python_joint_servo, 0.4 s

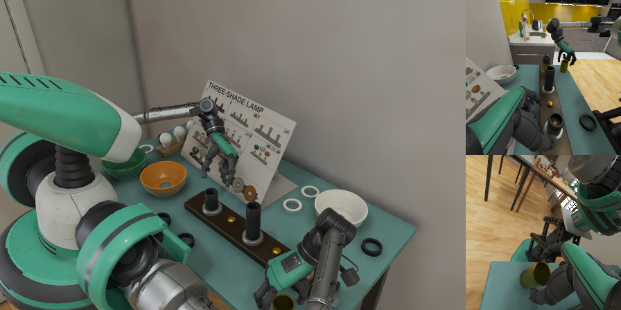R joints 123 92 -116 116 120 -110 -120, 286 -367 72, -1 0 -100, -87 50 0, 65, tips 15 6 125, 24 86 125, 6 87 126, -10 40 66, -21 39 59. L joints 84 36 -71 85 124 -79 -17, 445 19 122, -59 -16 -79, -26 97 0, 45, tips 15 -6 124, 15 -87 126, 6 -44 74, -10 -40 66, -21 -39 60. Torso joints 224. Base. Camera -140 -652 823, 57 59 -57, 71 -70 -1
right.servo_j([2.140, 1.602, -2.025, 2.025, 2.090, -1.912, -2.100])
right.gripper.move(0.065)
right.move_thumb(0.015, 0.006, 0.125)
right.move_index(0.024, 0.086, 0.125)
right.move_middle(0.006, 0.087, 0.126)
right.move_ring(-0.010, 0.040, 0.066)
right.move_little(-0.021, 0.039, 0.059)
left.servo_j([1.458, 0.627, -1.241, 1.492, 2.161, -1.375, -0.288])
left.gripper.move(0.045)
left.move_thumb(0.015, -0.006, 0.124)
left.move_index(0.015, -0.087, 0.126)
left.move_middle(0.006, -0.044, 0.074)
left.move_ring(-0.010, -0.040, 0.066)
left.move_little(-0.021, -0.039, 0.060)
torso.move(0.224)
base.move(0.000, 0.000, 0.000)

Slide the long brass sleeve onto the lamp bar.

right.servo_j([2.132, 1.603, -2.029, 2.026, 2.082, -1.902, -2.107])
right.gripper.move(0.064)
right.move_thumb(0.015, 0.008, 0.125)
right.move_index(0.024, 0.084, 0.125)
right.move_middle(0.006, 0.084, 0.126)
left.move_thumb(0.016, -0.006, 0.124)
left.move_index(0.015, -0.088, 0.126)
left.move_little(-0.021, -0.040, 0.059)
